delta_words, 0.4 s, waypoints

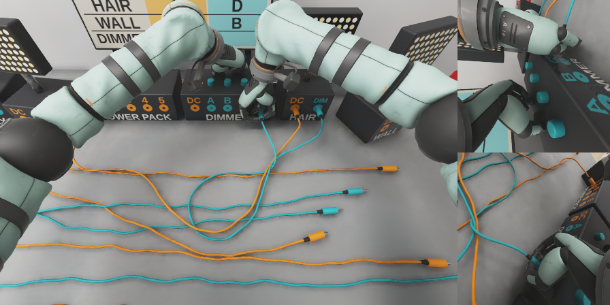R 82 367 385, 47 88 1, -88 47 7, 0, tips 15 30 90, 16 48 91, 6 37 53. L -2 317 498, -14 82 56, -97 1 -26, 8, tips 14 -25 91, 14 -54 92, 6 -36 62. Base. Head 0 34. Camera 1203, 0 79 61, 100 0 0

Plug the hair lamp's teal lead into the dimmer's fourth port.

R right 2 down 1 away 11 tipaway 0 open 1t504519489i504481485m500500500 L down 7 away 1 tipaway 0 open 1t503501501i500501500m500500500 B500500500 E499499
